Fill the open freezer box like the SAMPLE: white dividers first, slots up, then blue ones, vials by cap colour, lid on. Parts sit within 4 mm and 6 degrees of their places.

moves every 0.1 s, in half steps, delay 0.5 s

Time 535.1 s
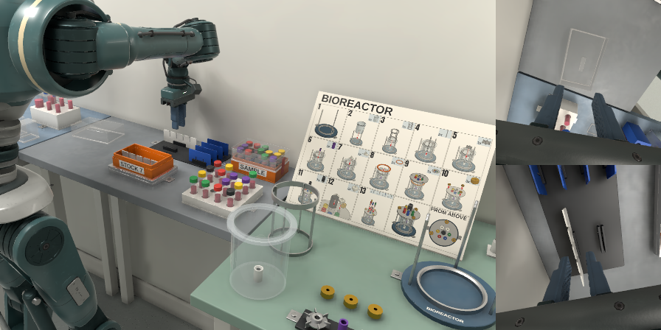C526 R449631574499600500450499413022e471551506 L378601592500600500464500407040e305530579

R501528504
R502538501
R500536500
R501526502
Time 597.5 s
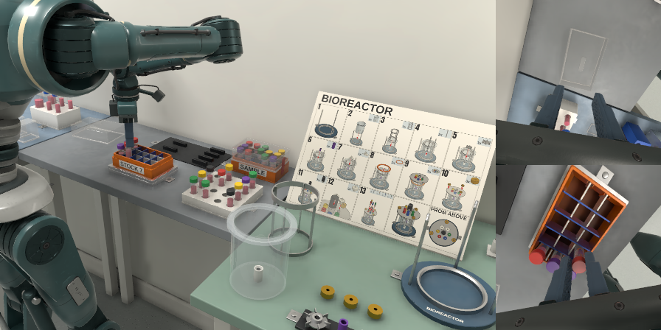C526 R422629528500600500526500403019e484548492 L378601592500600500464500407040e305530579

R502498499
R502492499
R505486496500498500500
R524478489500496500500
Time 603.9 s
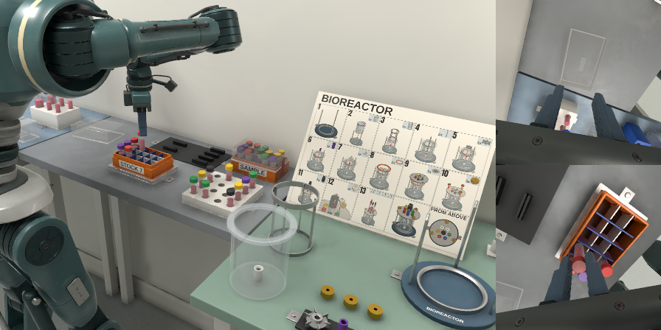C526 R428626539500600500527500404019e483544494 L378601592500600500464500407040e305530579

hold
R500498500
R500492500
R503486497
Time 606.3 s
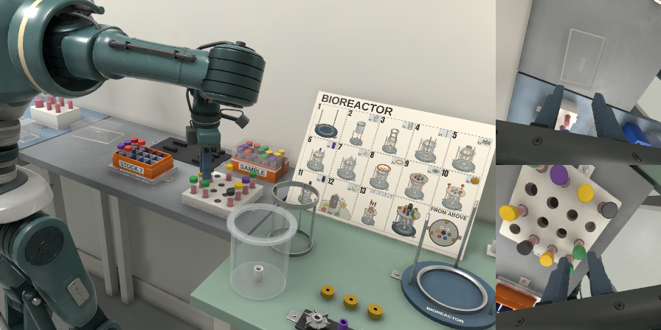C526 R477626485499600500526500403025e492546415 L378601592500600500464500407040e305530579

R498530499
R499524498500500500490
R500514500
hold
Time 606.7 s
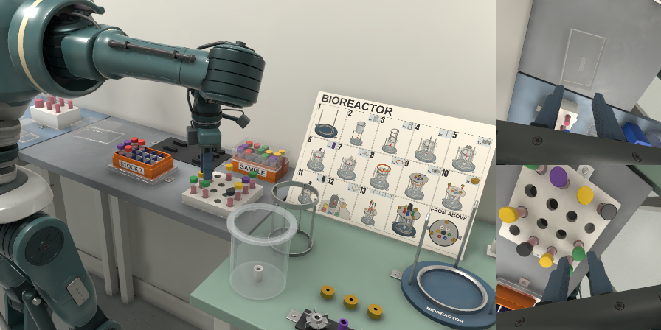C526 R478627485500600500526500403025e492546416 L378601592500600500464500407040e305530579

hold
hold
R500488500
R500468500502500499500
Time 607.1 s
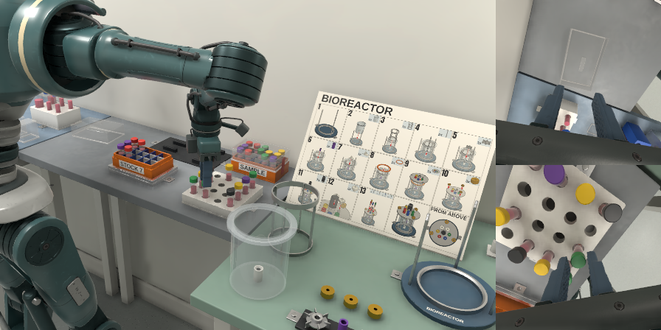C526 R477633484500600499526499403020e493546418 L378601592500600500464500407040e305530579

R500442500
R496424501
R482430516
R464448534
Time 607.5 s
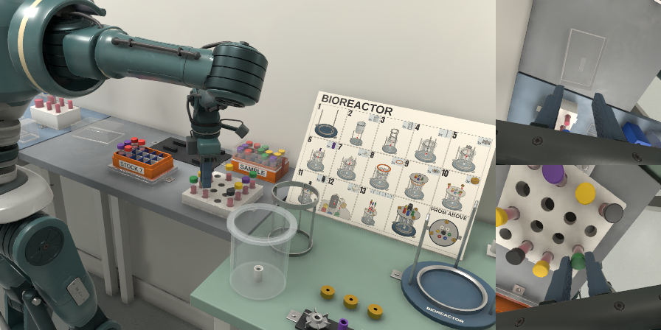C526 R477631485500600500526500403019e493546417 L378601592500600500464500407040e305530579

R440472558
R420490576
R408500584
R407500586
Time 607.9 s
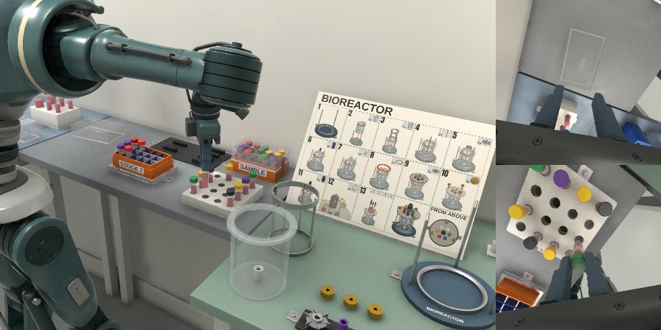C526 R476618486500600501526501403019e491546414 L378601592500600500464500407040e305530579

R407500586e493486659
R409500586e477484653
R412500583e466492637
R418500577
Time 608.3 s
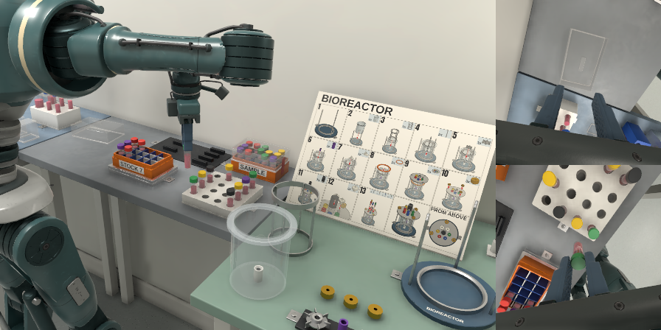C526 R460614501500600500526500403019e498541439 L378601592500600500464500407040e305530579

R438504558
R460506539500500500500
R481512520
R495518506
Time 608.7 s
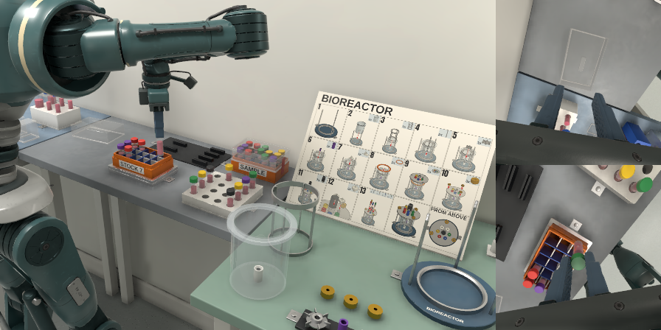C526 R437614522500600500526500403019e494538472 L378601592500600500464500407040e305530579

R502516499
R502512499
hold
hold
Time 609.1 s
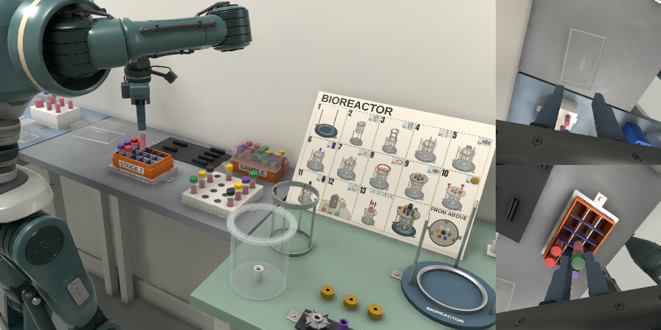C526 R429615529500600500526500403019e488540486 L378601592500600500464500407040e305530579

hold
R498508501
R498516501
R500532500498500501500
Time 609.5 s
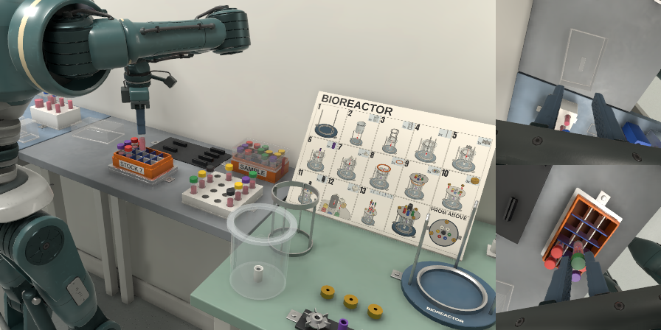C526 R429618529500600500526500403019e488542486 L378601592500600500464500407040e305530579

R501544502
R500546500
R500538500
R500524500
R500512500500500500510
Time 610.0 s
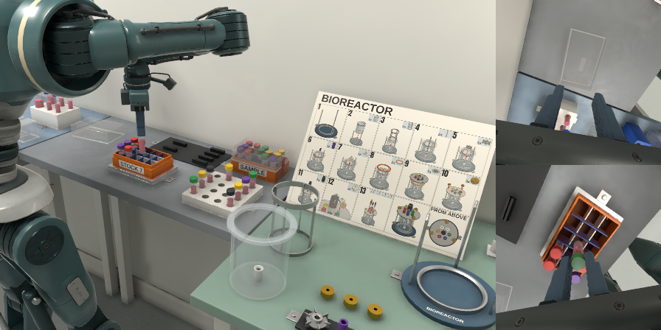C526 R429621529500600500526500403019e487544487 L378601592500600500464500407040e305530579

R500504500500500500506
hold
hold
hold
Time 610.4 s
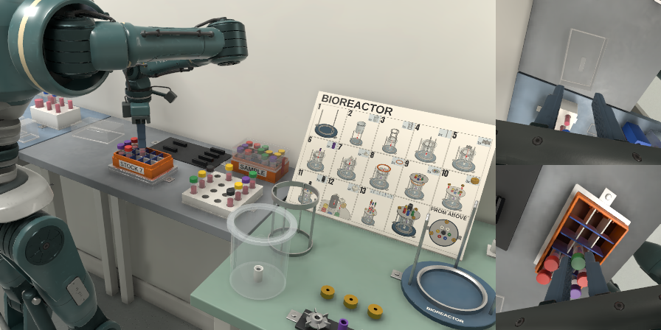C526 R429630529500600499526499403019e487548488 L378601592500600500464500407040e305530579

R500492500
R506486498
R524478491
R551474481
